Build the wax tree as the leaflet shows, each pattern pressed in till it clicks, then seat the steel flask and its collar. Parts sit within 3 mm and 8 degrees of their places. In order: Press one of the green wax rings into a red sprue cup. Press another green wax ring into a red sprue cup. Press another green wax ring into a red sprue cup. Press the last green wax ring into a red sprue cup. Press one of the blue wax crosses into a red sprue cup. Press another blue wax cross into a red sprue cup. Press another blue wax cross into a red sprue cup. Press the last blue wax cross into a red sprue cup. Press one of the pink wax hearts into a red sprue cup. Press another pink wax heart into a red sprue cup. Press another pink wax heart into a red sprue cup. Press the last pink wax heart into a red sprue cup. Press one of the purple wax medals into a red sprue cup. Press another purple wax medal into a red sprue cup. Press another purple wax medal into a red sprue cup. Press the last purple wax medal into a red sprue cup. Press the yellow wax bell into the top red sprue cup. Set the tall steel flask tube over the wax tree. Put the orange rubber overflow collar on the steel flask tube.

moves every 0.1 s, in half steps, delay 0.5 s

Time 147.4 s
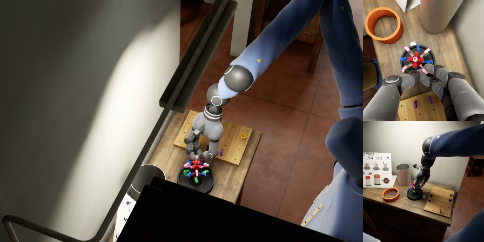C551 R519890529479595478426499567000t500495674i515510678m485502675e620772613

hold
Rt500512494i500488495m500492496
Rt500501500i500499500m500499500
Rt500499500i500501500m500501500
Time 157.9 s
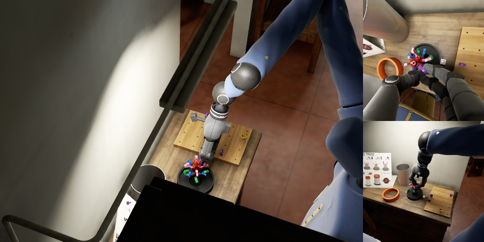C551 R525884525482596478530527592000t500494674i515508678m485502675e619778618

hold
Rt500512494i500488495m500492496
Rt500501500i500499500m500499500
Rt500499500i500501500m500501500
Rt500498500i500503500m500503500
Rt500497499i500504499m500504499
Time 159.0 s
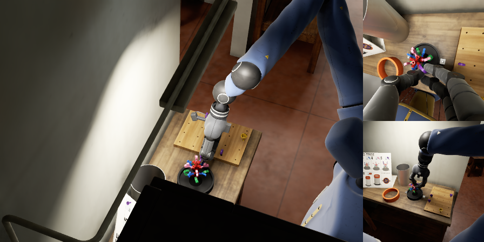C551 R525883525482596478529527592000t500491675i515510679m485504675e620778619

R504492502e513498501
R510480508
R518468517499504498500m500501500
R526458528495514496500
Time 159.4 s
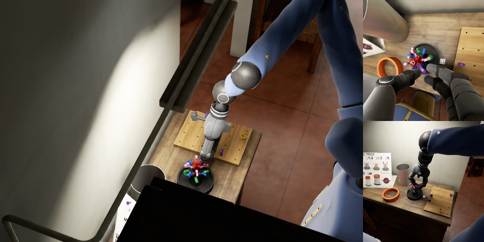C551 R525883525482596478529527592011t500481676i515517678m485513677e621778619

R526464533488530493500
R523482531481550486500e550532539
R517500525477564479500e538542542
R513510520474570479500e531552547
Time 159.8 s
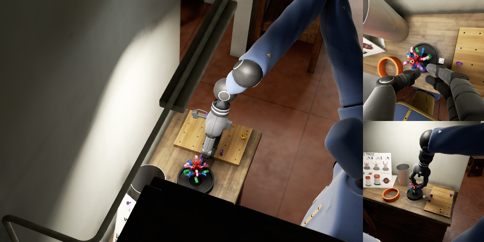C551 R527881527482596478530527592011t500482676i515516678m485515678e623777619

R514518517475570476500e528556546
R514520517474570474500e529558543
R513522516472568473500e529558541
R513522516474568472500
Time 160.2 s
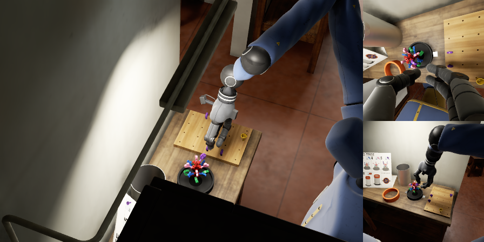C551 R532875534482594472556533576011t500482676i515516678m485516678e634781625

R513524516475568469500
R510524515474568467500
R510522515472566465500e531556532
R512524514472566465500e536554529
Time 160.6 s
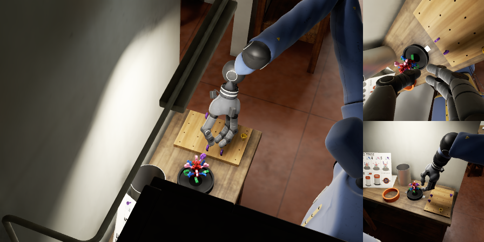C551 R534879538482591464590530531011t500482676i515516678m485516678e640791634

R512524514474564464500e532554527
R512524514476560463500e529554526
R510526515478552467500e529550522
R512532514482540473500e528548520
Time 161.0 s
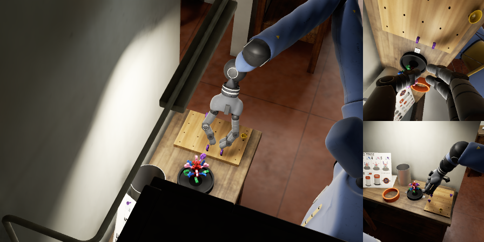C551 R537885542482587455597509478011t500482676i515516678m485516678e645803642

R510532512489524483500e523538516
R506528506496510493500e515526512
R503520501e506516506
hold
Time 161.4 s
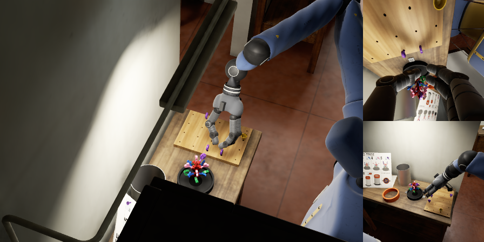C551 R539890545482583447576477439011t500482676i515516678m485516678e651814647

hold
hold
hold
hold
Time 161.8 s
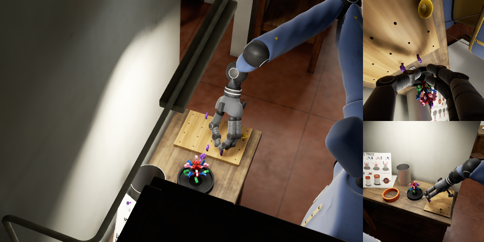C551 R540897548482581444563465430011t500482676i515516678m485516678e654821650

R501508497t500499500i500501500m500501500
R499518496
R499524496
R499524496
R499522496
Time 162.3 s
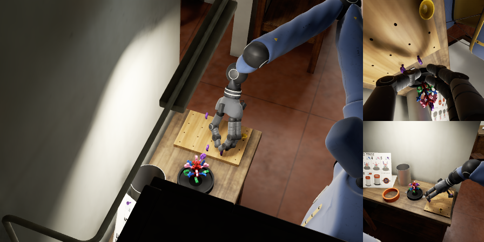C551 R541898548482581444563466430011t500482676i515516678m485516678e654821650

R501518497
R501510497
hold
hold
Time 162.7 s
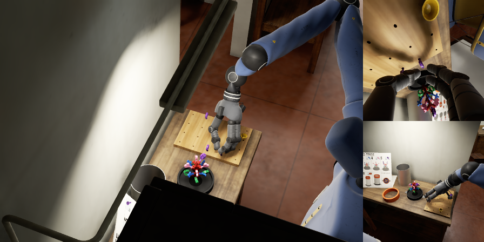C551 R540902547482581444563466430013t500481676i515517678m485517678e653823650

hold
Rt500504500i500494500m500495500
hold
Rt500504500i500494500m500495500
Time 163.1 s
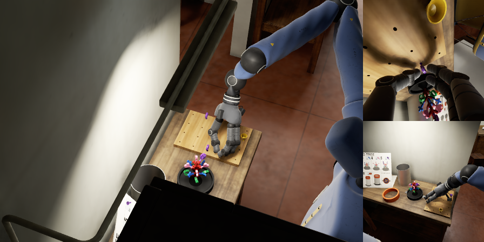C551 R540905547482581444563465430013t500481676i515517678m485517678e652825651

Rt500504501i500494500m500495500
Rt500504500i500495500m500495500
Rt500505500m500495500
R501490497t500505498i500496498m500496499
R501476497t500514493i500488494m500490495e511490498
R499460496t500523487i500480490m500483491e511482495
